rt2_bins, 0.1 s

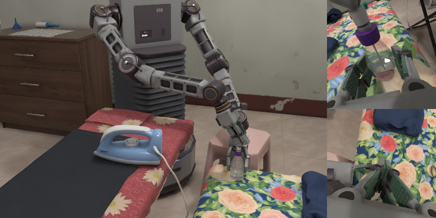R 786 57 175, 44 32 -84, 58 -82 0, 0. L 772 55 53, 67 -58 -47, -65 -76 0, 55. Camera 1624 -718 781, -82 42 -39, 46 89 -2

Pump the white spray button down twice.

0 127 128 143 128 128 128 254 128 128 129 127 128 129 153
